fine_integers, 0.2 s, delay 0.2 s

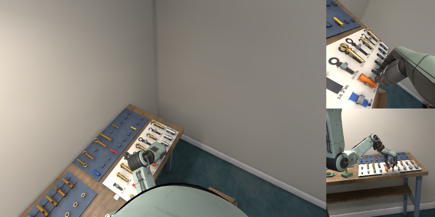R 450 156 52, 2 -9 -100, 97 -25 4, 3, tips 19 38 149, 22 69 149, 8 52 89, -13 48 80. Base. Camera 101 19 911, 63 18 -75, 27 -96 0
45019,15602,5239,24169,18689,-618,296,1940,3831,14899,2174,6873,14882,810,5199,8950,-1337,4821,7968,0,0,0

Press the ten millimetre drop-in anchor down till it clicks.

44186,17296,7727,22850,20282,-1102,1216,1941,3679,14899,1964,8143,15127,808,5192,8951,-1338,4810,7908,5,0,1
